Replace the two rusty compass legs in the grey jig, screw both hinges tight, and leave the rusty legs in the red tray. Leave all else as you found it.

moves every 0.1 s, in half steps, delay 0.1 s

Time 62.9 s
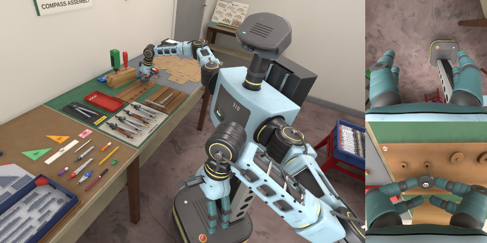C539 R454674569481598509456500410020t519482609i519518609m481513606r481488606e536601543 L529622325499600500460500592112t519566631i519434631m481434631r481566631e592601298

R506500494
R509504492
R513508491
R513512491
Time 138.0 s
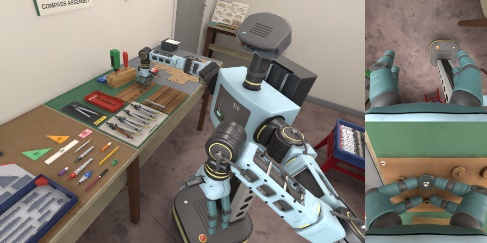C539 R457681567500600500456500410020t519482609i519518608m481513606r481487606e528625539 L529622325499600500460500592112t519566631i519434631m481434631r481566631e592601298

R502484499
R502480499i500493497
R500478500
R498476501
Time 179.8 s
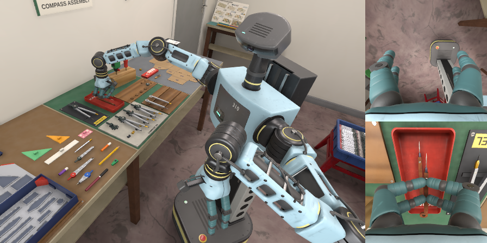C539 R410670504501600499457500410000t519493608i519507608m481508608r481492608e483591501 L529622325499600500460500592112t519566631i519434631m481434631r481566631e593601298

R498504501502500503500
hold
R503498501
hold
hold
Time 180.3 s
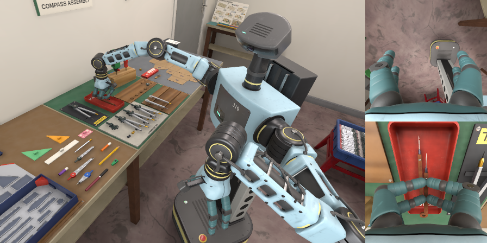C539 R409671504500600500457500410000t519493608i519507608m481508608r481492608e482591499 L529622325499600500460500592112t519566631i519434631m481434631r481566631e593601298

R506504498500498500500
R508512497e497502492
R509522496e493498478
R508522497e490496466
Re492496469
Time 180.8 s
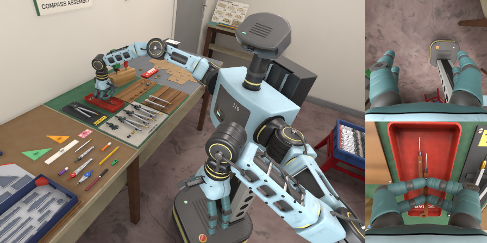C539 R410674504500600500458500409000t519493608i519507608m481508608r481492608e481590497 L529622325499600500460500592112t519566631i519434631m481434631r481566631e593601298

R503504501
hold
R504498502501500502500
hold
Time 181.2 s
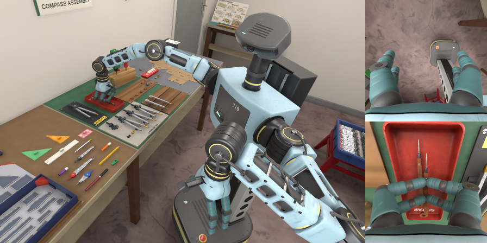C539 R410675504500600500458500409000t519493608i519507608m481508608r481492608e481590495 L529622325499600500460500592112t519566631i519434631m481434631r481566631e593601298

R503498501
hold
hold
R502502499 L503504501
R502512499e498518497 L503514501e497514499
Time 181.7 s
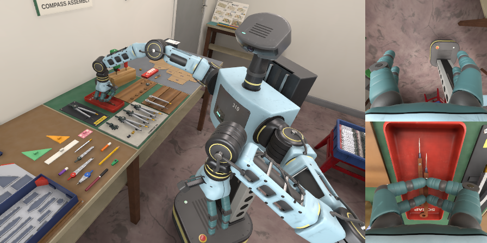C539 R411675504500600501458500409000t519493608i519507608m481508608r481492608e481590495 L529622325499600500460500592112t519566631i519434631m481434631r481566631e593601298

R503522501e499528498 L503524501e497524499
R503524501e499530498 L502526499e497528499
R503514501
hold
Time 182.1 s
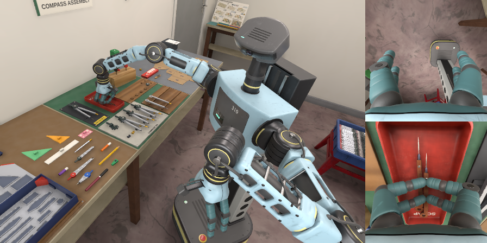C539 R410679504500600501458500409000t519493608i519507608m481508608r481492608e481593495 L529626325499600500460500592112t519566631i519434631m481434631r481566631e593605298

hold
Rt500501499i500498499m500496497r500503498
Rt500501500i500499500m500498499r500502499
Rt500499500i500501500m500501500r500499500
Rt500497500i500503500m500503500r500497500
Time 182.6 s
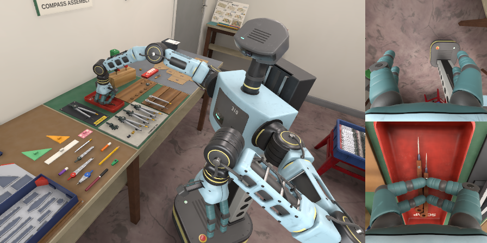C539 R411679504500600501458500409000t519493608i519508608m481508608r481492608e481593495 L529626325499600500460500592112t519566631i519434631m481434631r481566631e593605298

Rt500495500i500505500m500505500r500495500
Rt500495500i500505500m500506500r500495500
Rt500496501i500504501
Ri500503501
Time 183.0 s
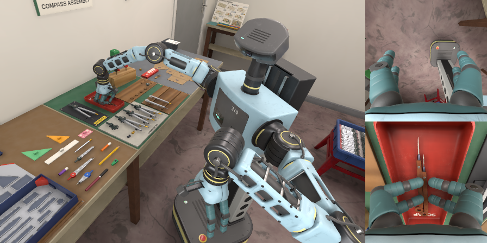C539 R411679504499600501458500409009t519487608i519512608m481513608r481487608e481593495 L529626325499600500460500592112t519566631i519434631m481434631r481566631e593605298

Rm500501501r500499501
R502496499
R503492501497500499500t500499500
R503480501
R503470501e505494516
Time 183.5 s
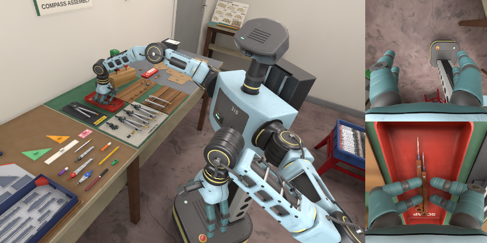C539 R411678504500600500458500409012t519486609i519514609m481514609r481486609e481593495 L529626325499600500460500592112t519566631i519434631m481434631r481566631e593605298

R504460500e511486521
R507458500e512484523
R522462500e519472530
R542472502e529460541
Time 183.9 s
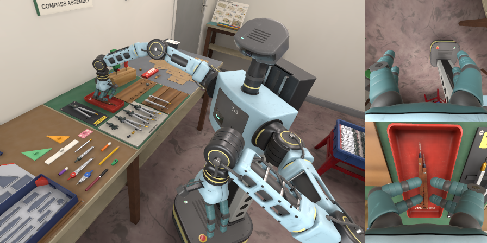C539 R411672504500600499458499409013t519485609i519514609m481514609r481486609e484590499 L529626325499600500460500592112t519566631i519434631m481434631r481566631e593605298

R574482505e553448568
R605490504e575446590
R633494503500500500500
R652498500
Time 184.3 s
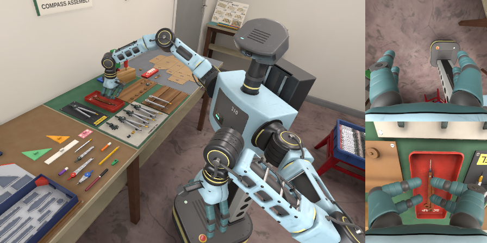C539 R426669505499600500458499409013t519485609i519514609m481514609r481486609e495580513 L529626325499600500460500592112t519566631i519434631m481434631r481566631e593605298

R664500499e604436559
R670502498501502497500e603430534
R672500501e600426512
R671498504e607436512
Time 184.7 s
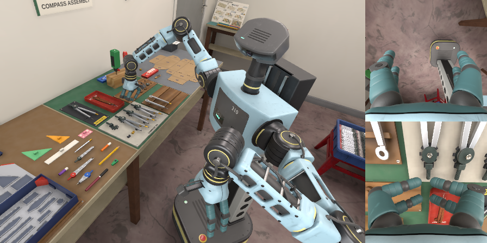C539 R453670505498600500458499409013t519485609i519514609m481514609r481486609e513568521 L529626325499600500460500592112t519566631i519434631m481434631r481566631e593605298

R664498507500504496500e611458521
R652500507e614480529
R628504506e599496529
R599506503e579504523
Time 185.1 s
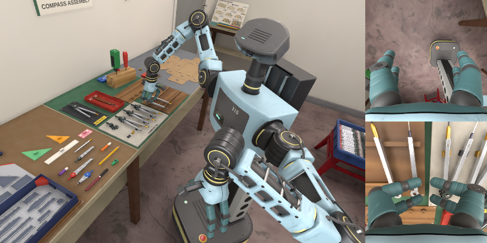C539 R478670506499600500457499410013t519485609i519514609m481514609r481486609e532563525 L529626325499600500460500592112t519566631i519434631m481434631r481566631e592605298

R565506501e552508519
R535506503e529510515
Re512510511
R507502503
